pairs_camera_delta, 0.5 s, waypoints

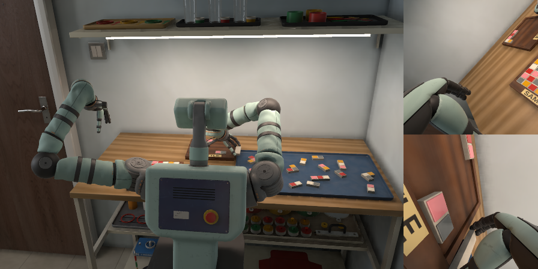R 164 73 1700, 60 77 22, 20 -41 89, 81, tips 13 -8 104, 18 86 105, 3 87 105. L -395 -35 1443, 4 91 41, -15 41 -90, 81, tips 13 10 103, 18 -89 104, 3 -90 105. Base. Camera 1643, -3 -91 -41

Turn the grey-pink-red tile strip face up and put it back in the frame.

R: position x=+0 y=+0 z=+0 grip=-24 thumb thumb_x=+0 thumb_y=+9 thumb_z=+1 index index_x=-1 index_y=-6 index_z=+0 middle middle_x=+0 middle_y=-6 middle_z=+0 | L: position x=+0 y=+0 z=+0 rotation rx=+0.0 ry=+0.0 rz=+0.1 | base forward=+0 left=+0 turn_left=+0.0
